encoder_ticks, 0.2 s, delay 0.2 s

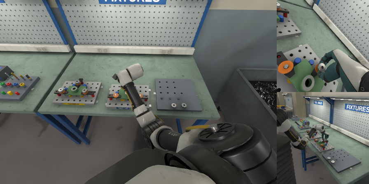R joints 26 2 89 -5 -78 12, 572 -261 951, 0 2 -100, 98 -21 0, 24, tips 16 28 124, 24 66 126, 6 67 126, -9 41 57, -21 41 52. Torso joints 437. Base. Head -30 50. Camera 60 -42 1535, 55 -32 -77, -50 -87 0
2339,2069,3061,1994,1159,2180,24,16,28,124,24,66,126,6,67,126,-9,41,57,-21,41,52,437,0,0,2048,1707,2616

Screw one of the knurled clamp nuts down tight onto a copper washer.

2427,1963,2851,1596,1051,2771,9,18,44,119,22,56,123,5,57,122,-10,43,56,-21,41,52,437,0,0,2048,1708,2616
